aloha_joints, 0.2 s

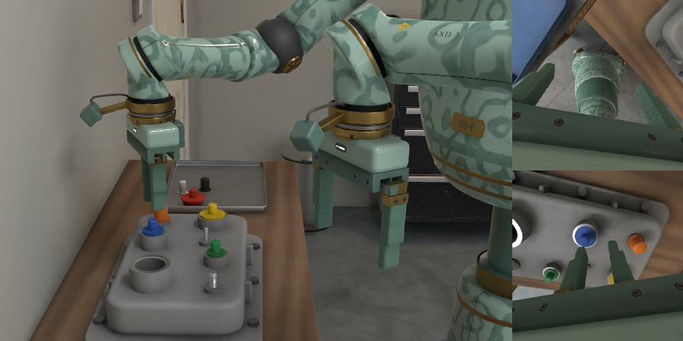R joints 39 27 -35 78 82 -121 71, 491 -269 130, 0 0 -100, -9 -100 0, 29. L joints 71 28 -90 103 102 -102 108, 397 91 191, 0 0 -100, 0 -100 0, 110. Torso joints 514. Base. Camera 868 689 525, -47 -82 -33, -87 49 1
[1.243, 0.486, -1.571, 1.796, 1.785, -1.787, 1.882, 1.00, 0.672, 0.474, -0.607, 1.365, 1.432, -2.117, 1.237, 0.26, 0.514, 0.000, 0.000, 0.000]

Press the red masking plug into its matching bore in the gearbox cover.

[1.243, 0.485, -1.572, 1.797, 1.785, -1.787, 1.883, 1.00, 0.582, 0.605, -0.559, 1.503, 1.509, -2.134, 1.241, 0.26, 0.514, 0.000, 0.000, 0.000]
